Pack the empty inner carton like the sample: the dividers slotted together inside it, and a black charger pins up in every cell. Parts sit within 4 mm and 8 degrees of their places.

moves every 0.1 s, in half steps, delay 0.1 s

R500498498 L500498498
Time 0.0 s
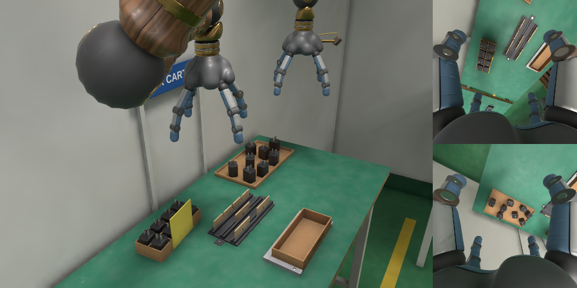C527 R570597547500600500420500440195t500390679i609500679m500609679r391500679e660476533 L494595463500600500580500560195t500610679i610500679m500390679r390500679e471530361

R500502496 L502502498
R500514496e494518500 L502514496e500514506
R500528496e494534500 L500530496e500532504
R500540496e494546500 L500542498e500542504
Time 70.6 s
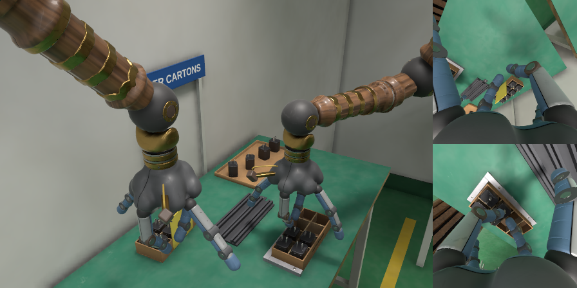C527 R544650436500600500557500582013t500484679i625500672m500516678r375500672e637575482 L474624387501600501441502419016t500518679i646500658m500483679r354500657e440475326

R469490589500482500500t500499500i515500489r485500489e480464547
R464496597500476500500e476462549
R464498597500472500500i506500495r494500496e476460549
R464498597500470502500e474456549
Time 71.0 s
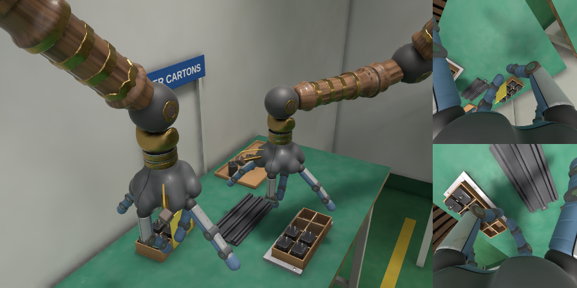C527 R537649455500600500543500590015t500483679i643500660m500517679r357500660e634568491 L474624387501600501441502419016t500518679i646500658m500483679r354500657e440475326

R466498597500468502500e474454547
R466498599500466502500e470454543
R464498599500464502500e469454539
R464498599500464500500e465454535
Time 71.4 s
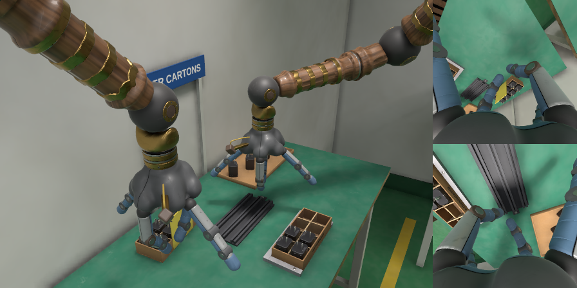C527 R528649477500600500519500598015t500482679i645500658m500517679r354500658e628558502 L474624387501600501441502419016t500518679i646500658m500483679r354500657e440475326

R466498597500464500500e463456529
R466498597500466502500e463460525
R466498599500468502500e459462518
R466498597502472502500e456466512
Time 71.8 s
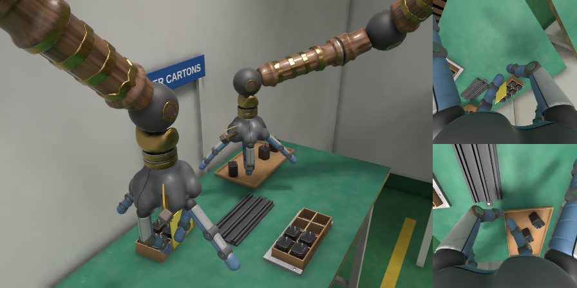C527 R520649499500600500492500600015t500482679i645500658m500517679r354500658e620549508 L474624387501600501441502419016t500518679i646500658m500483679r354500657e440475326

R464498597502476502500e452468506
R466500595500478502500e446472500
R473506575500484502500e450482492
R482512553502490502500e460492488
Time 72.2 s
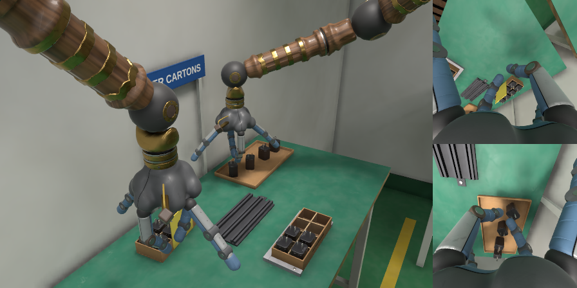C527 R512649520500600499474501597015t500482679i645500658m500517679r355500658e610541510 L474624387501600501441502419016t500518679i646500658m500483679r354500657e440475326

R495510526
R502502506
R506500498502500500500
hold
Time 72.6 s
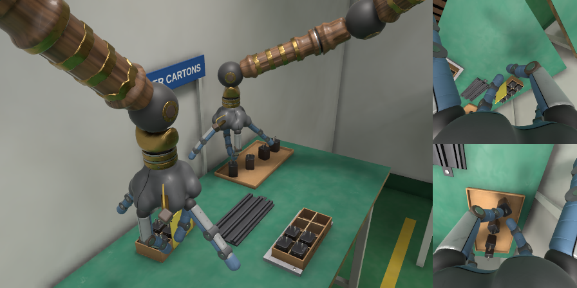C527 R510651525500600500471500596015t500482679i645500658m500518679r355500658e606540509 L474624387501600501441502419016t500518679i646500658m500483679r354500657e440475326

R502502498t500502500m500498500
R502514500t500505500m500496500
R504524500m500496500
R504524498t500505500m500495500
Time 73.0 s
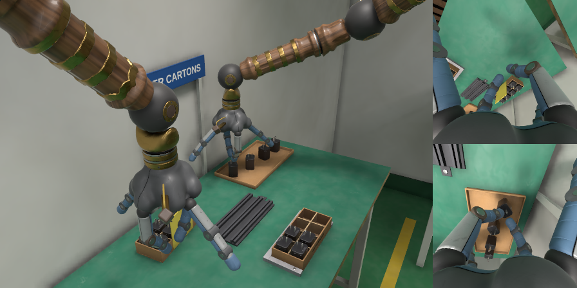C527 R510654525500600500471500596010t500486679i645500658m500515679r355500658e605541508 L474624387501600501441502419016t500518679i646500658m500483679r354500657e440475326

R502516498t500505500m500495500
R502506498t500505500m500495500
Rt500505500m500494500
Rt500504497i499500501m500493496r501500501
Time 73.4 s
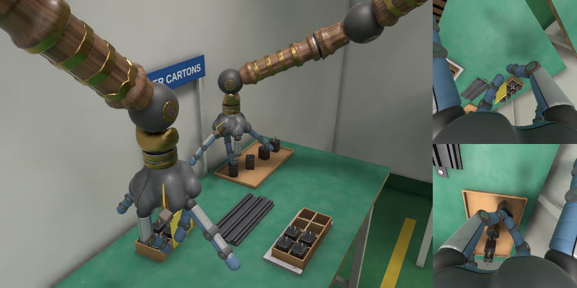C527 R510657525500600500471500596001t500490680i645500658m500511680r355500658e603543506 L474624387501600501441502419016t500518679i646500658m500483679r354500657e440475326

Rt500509493i495500504m500486490r507500506
Rt500513490i492500506m501480485
R504494498i492500506m501482487r508500506
R504464498i492500506m501483489r508500506
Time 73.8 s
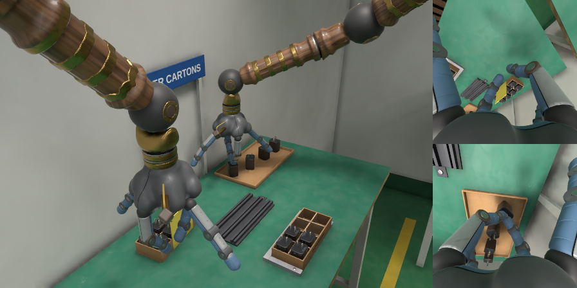C527 R510657525500600500471500596000t500492677i639500662m500508677r360500663e604543506 L474624387501600501441502419016t500518679i646500658m500483679r354500657e440475326

R504434498t500512493i492500505r508500506e513474527
R506424494i492500505r508500505e517470531
R513432484500502500500i492500505r508500505e521478525
R528452457500508500500i494500504r508500505e533494517
